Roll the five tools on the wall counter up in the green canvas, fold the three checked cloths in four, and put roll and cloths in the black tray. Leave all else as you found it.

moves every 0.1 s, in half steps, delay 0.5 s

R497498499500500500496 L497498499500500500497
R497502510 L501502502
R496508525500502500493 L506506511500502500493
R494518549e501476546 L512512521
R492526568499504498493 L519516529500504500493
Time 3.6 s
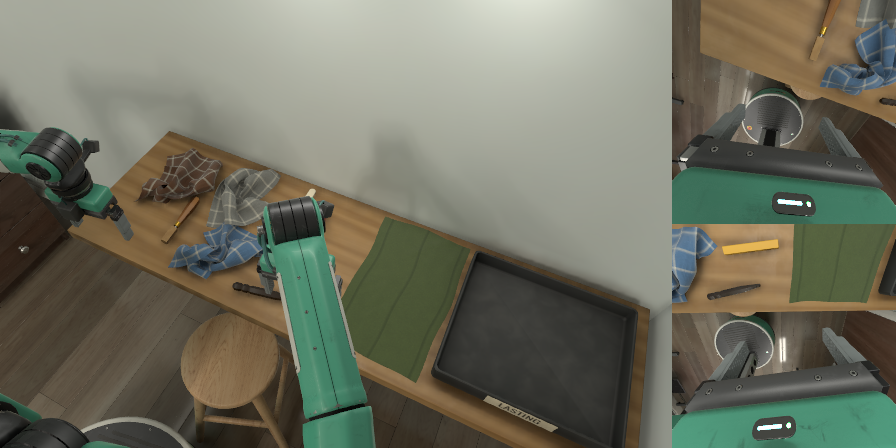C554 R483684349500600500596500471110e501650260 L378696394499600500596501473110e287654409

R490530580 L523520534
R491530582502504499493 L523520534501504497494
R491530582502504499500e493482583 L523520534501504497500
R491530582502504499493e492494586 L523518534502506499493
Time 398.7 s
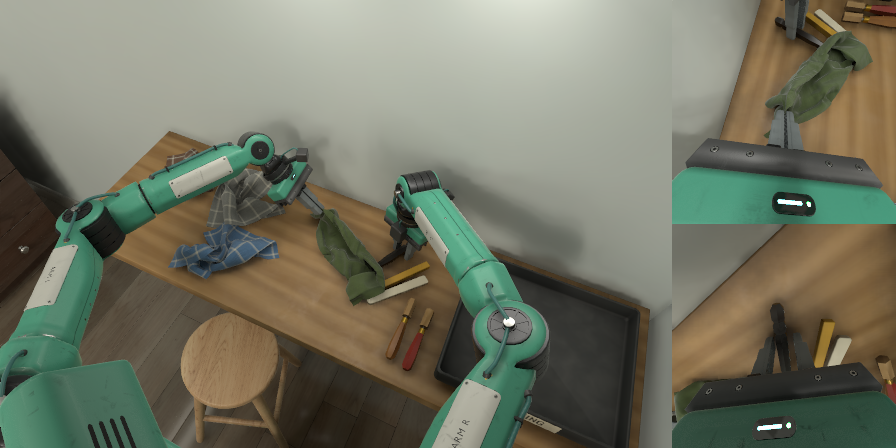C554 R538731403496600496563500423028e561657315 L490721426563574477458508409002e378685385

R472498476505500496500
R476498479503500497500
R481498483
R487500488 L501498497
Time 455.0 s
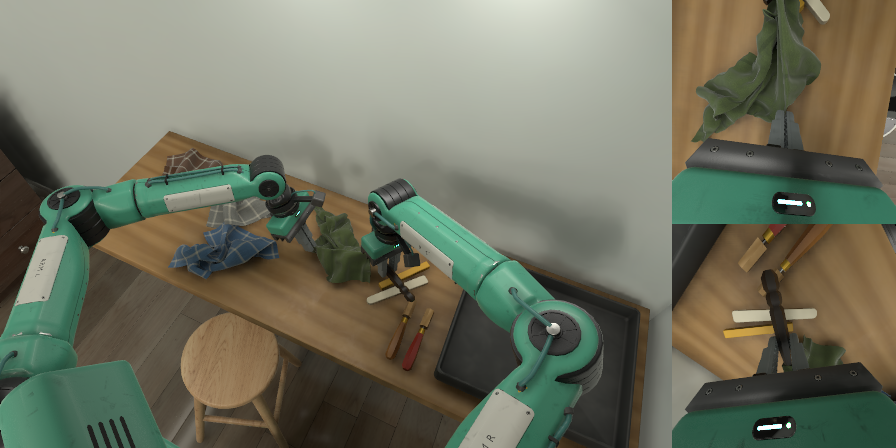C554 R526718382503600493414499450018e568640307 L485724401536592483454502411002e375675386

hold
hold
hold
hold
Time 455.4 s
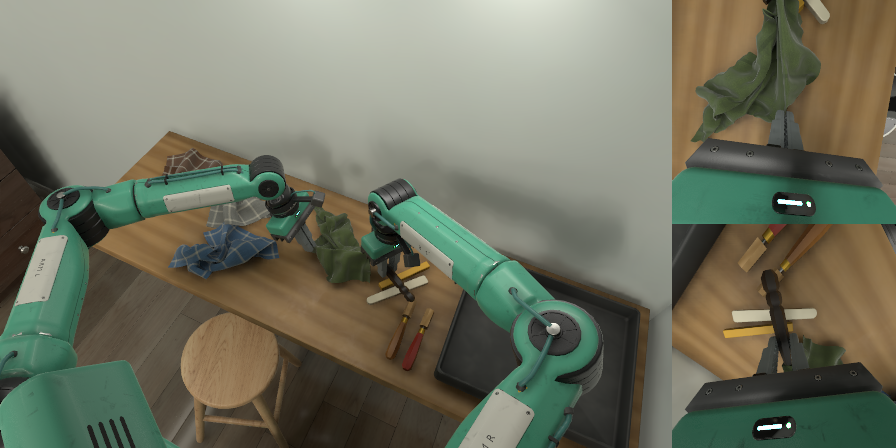C554 R526718382503600493414499450018e568640307 L485724401536592483454502411002e375675386

L486502503
L484502503
L482500504
L481500507
L481502507
L481502507
L482502504
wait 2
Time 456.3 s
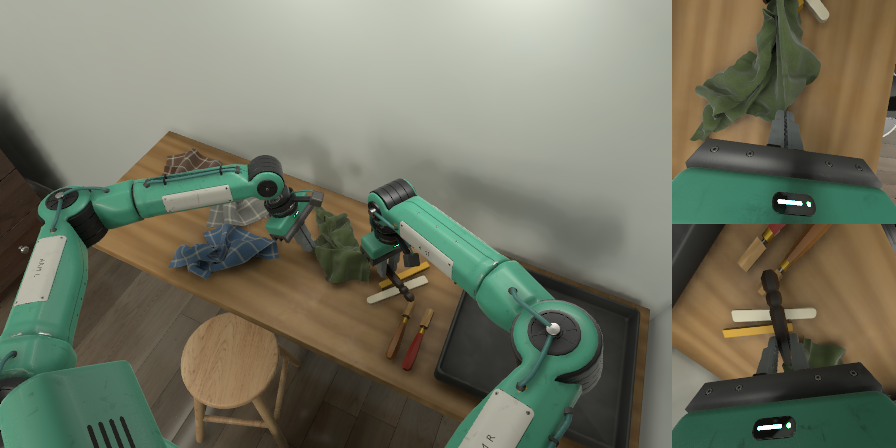C554 R526718382503600493414499449018e568640307 L484723401536592483453502411002e374675386

hold
hold
hold
L487500505
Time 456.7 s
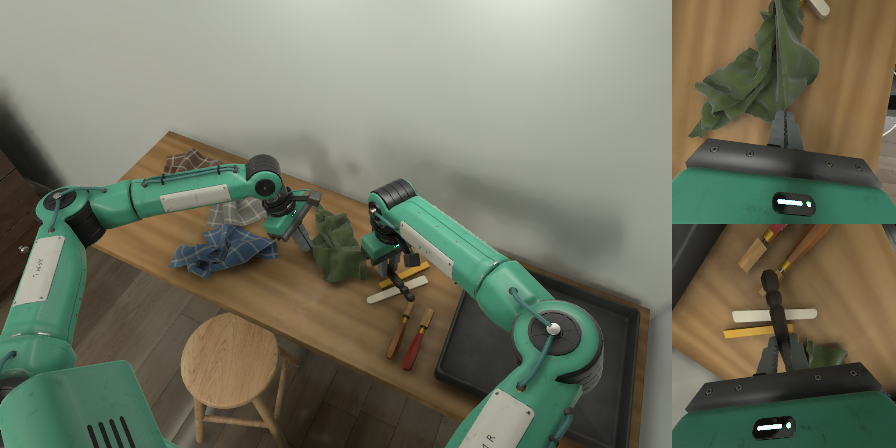C554 R526718382503600493414499450018e568640307 L483724401536592483453502411002e373675386

L485500505
L483500506
L482502504
L482502504
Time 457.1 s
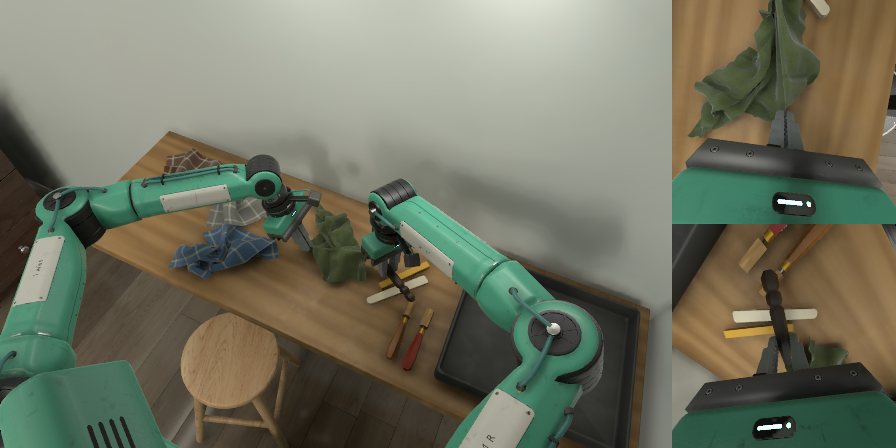C554 R526718382503600493414499450018e568640307 L483724401536592483453502411002e373675386

L492496501
L497496499
hold
hold
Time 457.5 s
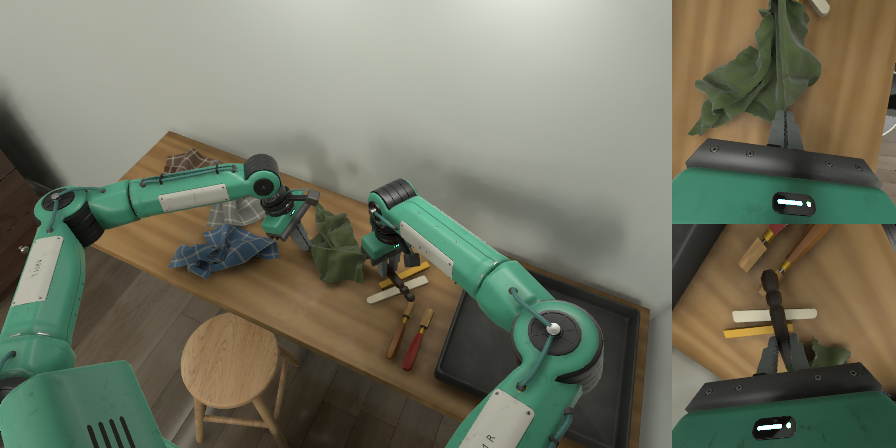C554 R527718382504600492413500450018e568639306 L481724402535592483454502411002e372675385

hold
R506496500501492502500 L501500497
R511496500501484502500 L503502497
R518496502503476503500 L505504496
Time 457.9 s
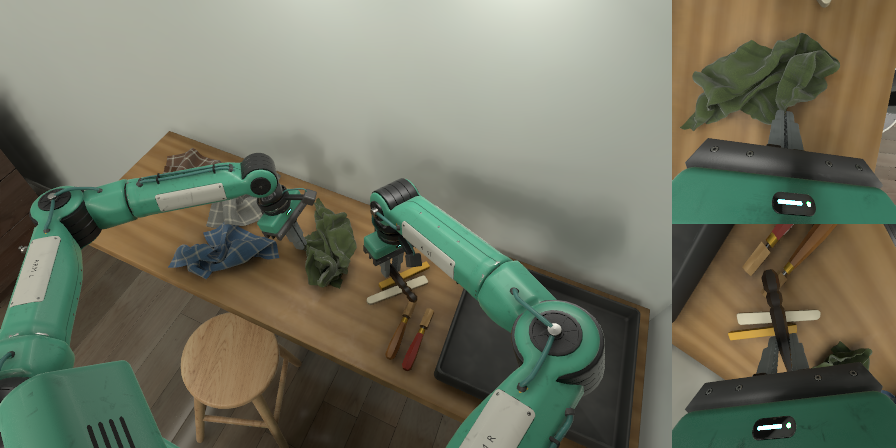C554 R528718382505600492413500451018e568639306 L480724403534593484454502411002e371675385

R522494503503470503500 L504506494
R527492503503466503500 L504506494
R525494504503466503500 L504504494
R524496502504466505500 L505504496
R524496502504466505500 L503504497
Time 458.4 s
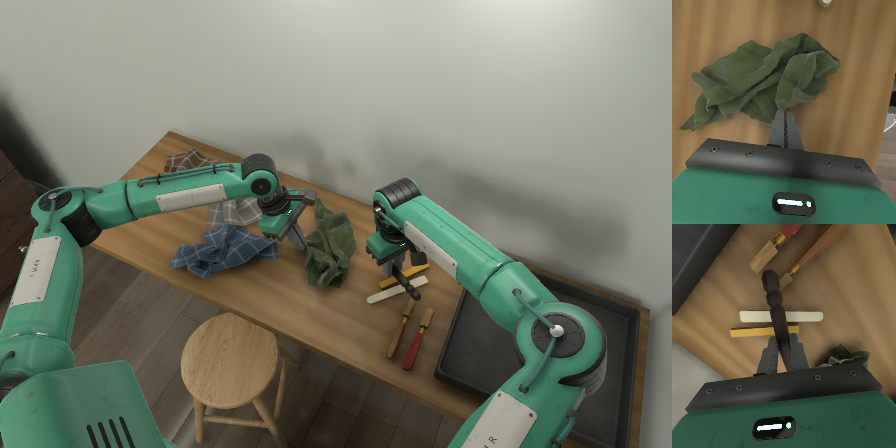C554 R530717383504600494418500442018e570640305 L480725403534593484454501411002e372675385

R524496502503466503500 L503502497
R522496503503466503500 L501500497500500500510
R522498501503464501500 L501500497500500500505
R521498499501466502500 L499500496500500500507
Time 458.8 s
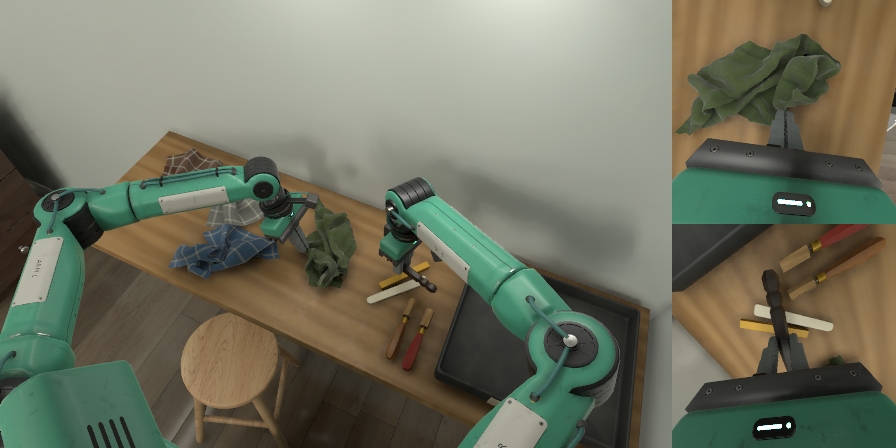C554 R535716384502600497435499424018e573642303 L481726402534593484454502411002e372676385

R521498499500466500500 L499498496
R519500500500466500500 L499498498500500500504
R519500500500466500500
R521500499500466500500 L499498498500500500504
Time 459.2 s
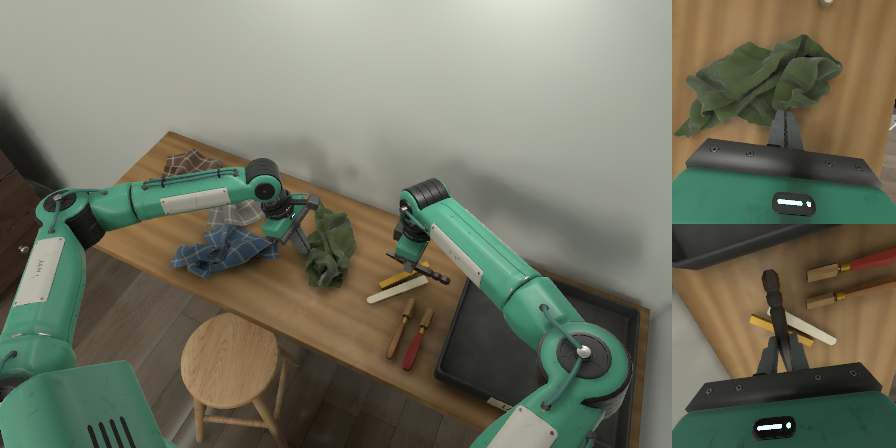C554 R539716385500600500454500411018e576643301 L481727402534593484454501411011e373676385

R521500499500464500500
R518502498500464500500e502508499 L499496496500500500504
R518502498500466500500e500502500
R518502498500466500500e501508502 L497496499500500500504
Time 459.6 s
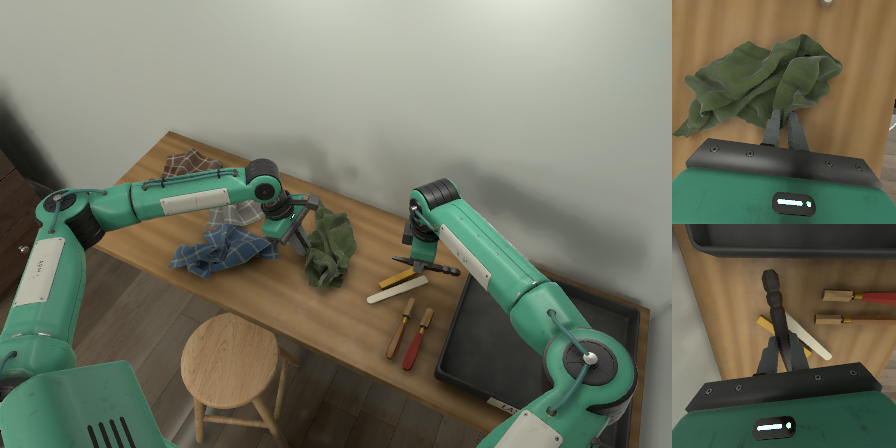C554 R544716385500600500478500403018e577645300 L481727402534593484454501411012e373677385

R519502500500466500500e502510499
R518504498500466500500 L497496499500500500504
R518504498500464500500
R516506498500464500500 L499496496502500499504
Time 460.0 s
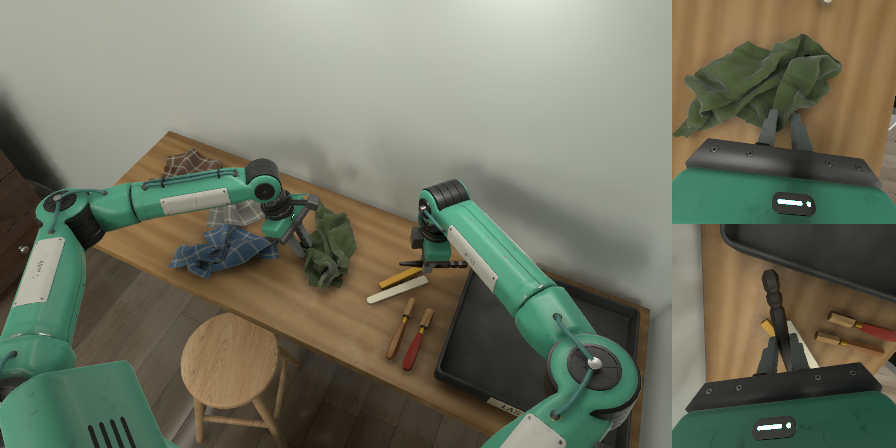C554 R548717386500600500503500400018e579646298 L481727402534593483454501411020e372677385

R516506498500466500500 L499496496
R514504497499466498500 L497496497500500500504
R514504497499464498500
R516506497500464500500 L497494497
